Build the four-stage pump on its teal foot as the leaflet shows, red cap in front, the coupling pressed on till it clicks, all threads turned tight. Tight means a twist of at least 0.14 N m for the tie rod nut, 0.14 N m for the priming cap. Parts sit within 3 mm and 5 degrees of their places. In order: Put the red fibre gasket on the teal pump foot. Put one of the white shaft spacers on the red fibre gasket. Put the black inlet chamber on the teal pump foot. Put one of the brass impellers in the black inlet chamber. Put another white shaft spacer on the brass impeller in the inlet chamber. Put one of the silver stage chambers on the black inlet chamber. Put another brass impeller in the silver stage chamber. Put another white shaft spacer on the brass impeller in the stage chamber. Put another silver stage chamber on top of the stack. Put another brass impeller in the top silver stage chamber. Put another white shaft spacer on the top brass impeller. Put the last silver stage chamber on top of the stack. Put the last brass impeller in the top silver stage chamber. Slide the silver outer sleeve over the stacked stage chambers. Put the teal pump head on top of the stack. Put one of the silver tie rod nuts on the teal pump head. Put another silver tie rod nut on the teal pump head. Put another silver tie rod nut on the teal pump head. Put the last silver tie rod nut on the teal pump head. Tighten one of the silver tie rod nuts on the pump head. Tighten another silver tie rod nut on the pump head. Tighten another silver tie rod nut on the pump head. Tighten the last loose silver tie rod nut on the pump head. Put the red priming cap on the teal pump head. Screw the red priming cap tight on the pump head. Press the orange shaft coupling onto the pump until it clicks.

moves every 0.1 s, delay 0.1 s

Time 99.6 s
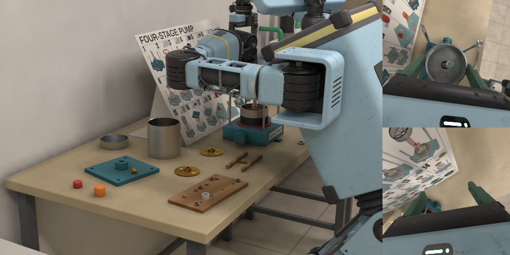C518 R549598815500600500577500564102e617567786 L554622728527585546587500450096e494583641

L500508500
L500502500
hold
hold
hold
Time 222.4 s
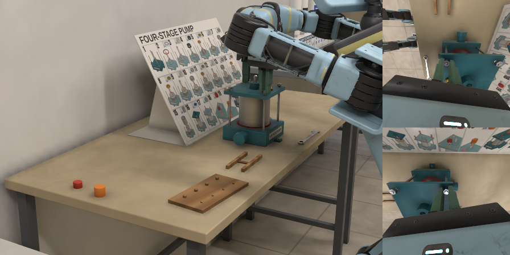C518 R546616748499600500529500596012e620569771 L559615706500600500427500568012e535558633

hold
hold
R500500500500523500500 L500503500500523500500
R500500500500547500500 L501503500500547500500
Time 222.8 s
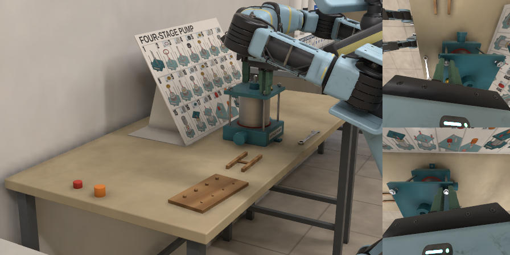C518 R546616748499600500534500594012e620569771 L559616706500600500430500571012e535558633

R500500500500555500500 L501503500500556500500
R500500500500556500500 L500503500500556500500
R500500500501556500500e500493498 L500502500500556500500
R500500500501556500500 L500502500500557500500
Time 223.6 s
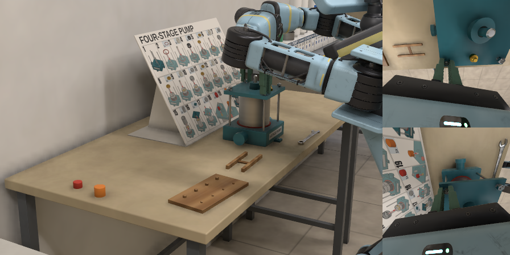C518 R547616748500600500588500453012e620567771 L559616706500600500580500560012e532567634

R499500500501558501500 L500502501500558499500
R499500500501557501500 L500502501500557499500e499504500
R499500500501556501500e501492498 L500502502500557499500
R498500500501556501500 L500501502500557499500
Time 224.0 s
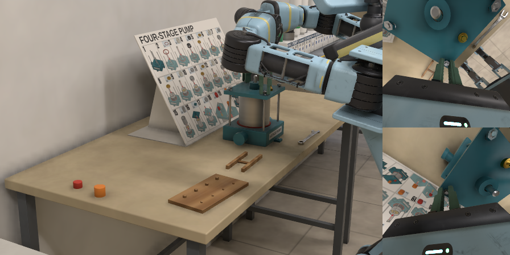C518 R547616748501600500520500402012e620565770 L559616706499600500597501477012e532569634

R498500501501556501500 L501501502500557499500
R498500501501555501500 L501501502500557499500
R499500501501555501500 L501501502500556499500
R499500501501556501500e501492498 L501501502500556499500
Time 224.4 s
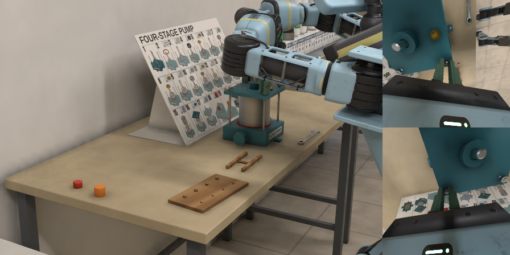C518 R547616748500600500440500420012e621562770 L558616706499600500546500411012e532572634

R499500501501556501500 L501501502500557499500
R499500502501556500500 L501501502499557499500
R499500502501556500500e499491496 L502501501499556499500
R499500502501556500500 L502500501500556499500
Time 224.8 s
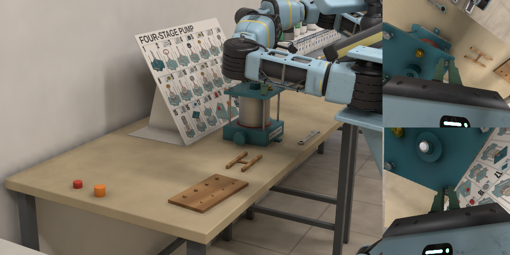C518 R546616747500600499400500494012e621559769 L558616706500600500463500407012e531575635

R500500502502556500500 L502500501500557499500
R500500502502556500500 L502500501500557500500
R500500502501552500510 L502500501500553500510
R500500502501532500508 L501500501500533499508
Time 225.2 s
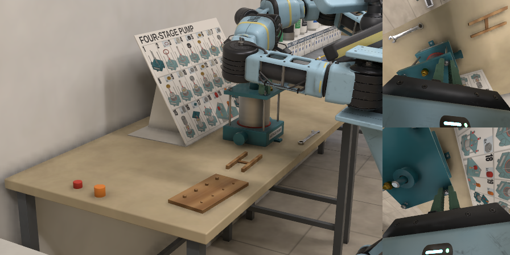C518 R546616748500600500429500571013e621555768 L559616706500600500406500466015e532576635

R500500500500511500500 L500500500500511500500
hold
R500500500500496500500 L500500500500496500500e500494499
R500500500500475500500e500500500 L500500500500475500500e501473497
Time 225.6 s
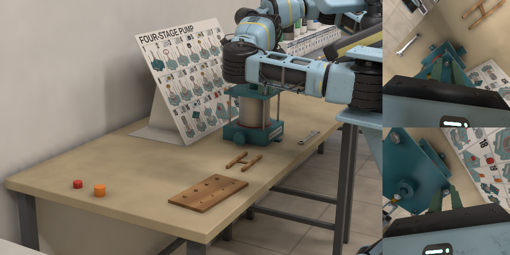C518 R546616748500600500443500582020e621555767 L559616706500600500401500485020e532577636

R500500500500453500500 L500500500500452500500e502469495
R501500500500443500500 L500499500500443500500
R501501500500441499500 L500500499500442500500
R500501501500441499500 L500500500500441500500e501491497
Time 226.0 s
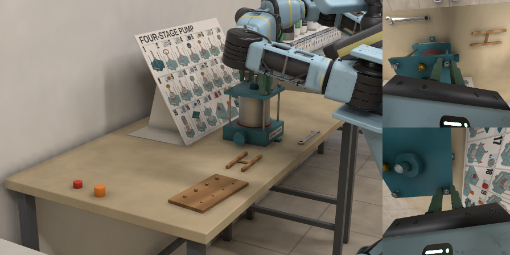C518 R547616748500600500404500526020e621556768 L559616706500600500434500424020e532568634

R499500500499441500500 L500500500500441500500
R500500500499442500500 L500499500500441500500
R500500500500442500500e501504502 L500500499500442500500
R500500500500444500500 L500500499501445500500
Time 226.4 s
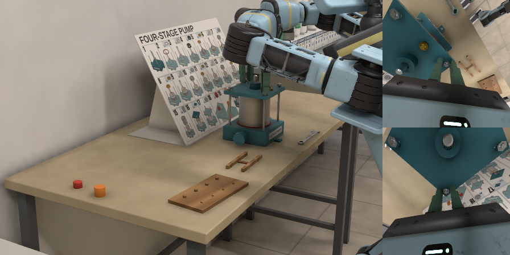C518 R546616748500600500419500441020e621561769 L559616706500600499519500402020e533564634

R500500500500447500500 L500500500501447500500
R500501500500447499500 L500500500500446500500
R500500500499444499500 L500500500500444500500
R500500500499442500500e499504501 L500500500500442500500
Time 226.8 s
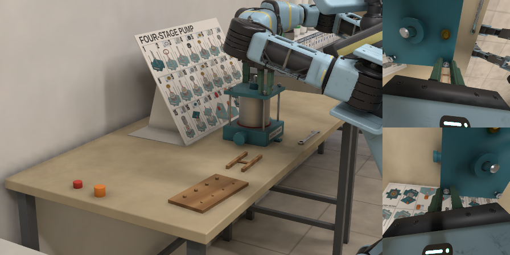C518 R546616748500600501489501401020e621563770 L559616706500600500585500448020e534561633

R500500500500441500500 L500500500500442500500
R500499500500441500500 L500499500500442500500
R500500500499442499500 L500499500500441500500
R500501500499442499500e499504501 L500500500500441500500e506485500
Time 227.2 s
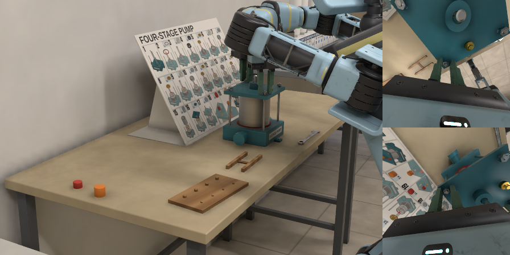C518 R546616748500600501563501422020e620565771 L559616706500600500597500523020e535557633

R500501500499441500500 L500500500500442500500
R500499500500442500500 L500500500500443500500
R500501500500444500500 L500501500499443500500
R500500500499444500500 L500499500500444500500
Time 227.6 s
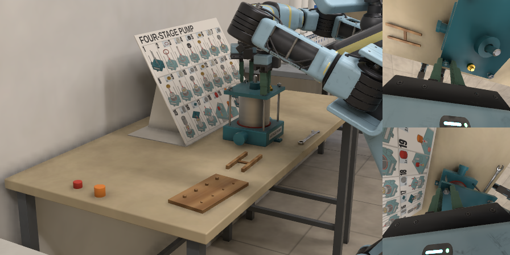C518 R546616748500600501599500511020e620568771 L559616706500600500533500594020e537552632

R500500500500444499500e500501500 L500499500500444500500e510483500
R500500500500444499500 L500500500500444500500
R500500500500444499500 L500500500500444500500
R500500500500455500480 L500500500500455500480
